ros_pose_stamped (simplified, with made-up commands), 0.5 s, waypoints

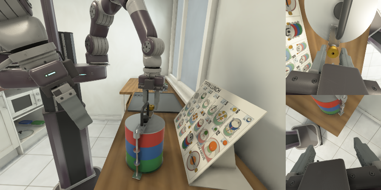R 509 -26 1118, -2 36 -93, 100 4 0, 94. L 460 251 1053, 0 0 -100, -82 -57 0, 34. Base. Camera 820 -72 1250, -75 59 -30, 61 79 1
right_pose: {position: {x: 0.5093, y: -0.0264, z: 1.1179}, orientation: {x: -0.681, y: -0.708, z: -0.126, w: 0.135}}
right_gripper: {position: 0.0940}
left_pose: {position: {x: 0.4597, y: 0.2509, z: 1.0534}, orientation: {x: 0.885, y: -0.466, z: -0.002, w: 0.001}}
left_gripper: {position: 0.0341}
base: {forward: 0.0000, left: 0.0000, turn_left: 0.000}

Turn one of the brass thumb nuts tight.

right_pose: {position: {x: 0.5094, y: -0.0261, z: 1.1182}, orientation: {x: -0.683, y: -0.708, z: -0.125, w: 0.132}}
left_pose: {position: {x: 0.4599, y: 0.2514, z: 1.0534}, orientation: {x: 0.999, y: 0.037, z: -0.002, w: 0.002}}
base: {forward: -0.0003, left: -0.0001, turn_left: -0.001}
